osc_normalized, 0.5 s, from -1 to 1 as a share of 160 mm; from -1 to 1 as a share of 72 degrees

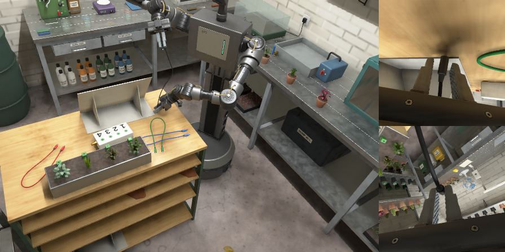R 585 -67 529, 55 57 -61, -54 80 25, 12. L 530 -152 26, 38 -60 -71, 87 50 4, 28. Base. Camera 1676 671 1257, -64 -32 -69, -51 86 7

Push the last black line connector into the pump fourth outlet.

[0.000, 0.000, 0.000, 0.000, 0.000, 0.000, 0.99, -0.148, 0.259, 0.104, 0.003, -0.006, 0.000, 0.50, 0.000, 0.000, 0.000]
